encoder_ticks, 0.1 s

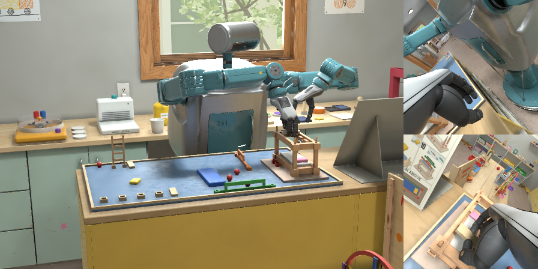R joints 119 9 -89 93 77 -87 96, 532 45 120, -16 17 -97, 97 -15 -19, 7, tips 18 31 106, 18 62 108, 6 45 63. L joints 104 77 -71 132 130 -78 -47, 338 223 121, 0 0 -100, 23 97 0, 22, tips 15 -28 124, 23 -65 125, 6 -65 125. Torso joints 176. Base. Camera 2159 -974 591, -89 38 -24, 39 92 -1
3399,2154,1038,3105,2929,1057,3146,7,18,31,106,18,62,108,6,45,63,3235,2928,1243,3546,3526,1157,1513,22,15,-28,124,23,-65,125,6,-65,125,176,0,0,2048

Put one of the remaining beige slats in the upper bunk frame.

3408,2108,1020,3053,2945,1015,3112,0,18,37,103,19,55,104,6,45,63,3235,2928,1243,3546,3526,1157,1514,22,15,-28,124,23,-65,126,6,-66,125,176,0,0,2048
